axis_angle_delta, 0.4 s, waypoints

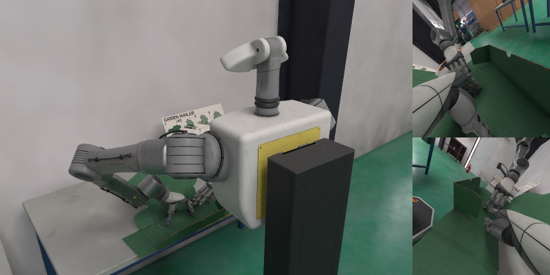R 557 -155 804, -1 10 -99, -8 99 10, 40, tips 30 104 101, 29 155 105, 5 165 110, -19 156 105. L 522 51 817, 1 -2 -100, -10 99 -2, 98, tips 9 6 134, 25 -108 135, 7 -109 135, -11 -109 131. Base. Camera -629 612 1726, 79 -48 -39, -53 -84 -3

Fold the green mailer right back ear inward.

right position: 1.2 -5.5 1.0; rotation: -0.56 0.69 -0.45 0.1; thumb: 0.0 0.0 0.0; index: 0.1 -0.1 0.0; middle: -0.1 0.0 0.0; ring: -0.1 -0.1 0.1
left position: -0.2 0.1 -0.8; rotation: 0.81 0.52 -0.26 1.3; gripper: 9.5; thumb: 0.0 -0.3 0.0; index: 0.0 0.0 0.0; middle: 0.1 0.0 0.0; ring: 0.0 -0.1 0.0
base: 0.1 0.0 0.0
